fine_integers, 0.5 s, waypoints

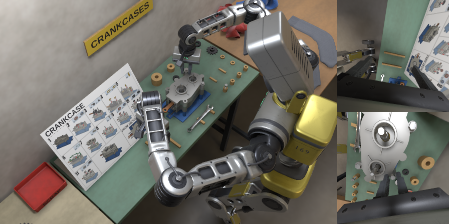R 473 -127 127, 0 0 -100, 94 35 0, 20. L 407 247 192, 0 0 -100, 98 -19 0, 110. Base. Camera 40 769 1282, 28 -48 -83, -87 -50 0
47300,-12734,12747,-17904,-25777,52,1985,40697,24664,19213,24245,19947,9,11000,0,0,0

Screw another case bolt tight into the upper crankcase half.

47294,-12729,12804,-2703,-31294,5,1985,40716,24635,19229,24358,19792,33,11000,28,1,-1
